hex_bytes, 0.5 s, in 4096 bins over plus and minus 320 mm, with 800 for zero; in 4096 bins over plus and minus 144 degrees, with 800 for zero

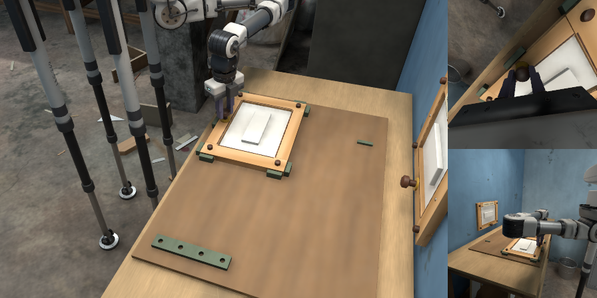R -9 691 918, 0 100 0, 78 0 63, 28. Base. Camera 1594, -1 68 74, 100 2 0

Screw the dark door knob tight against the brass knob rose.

8038028018007FEAC09BC800800800
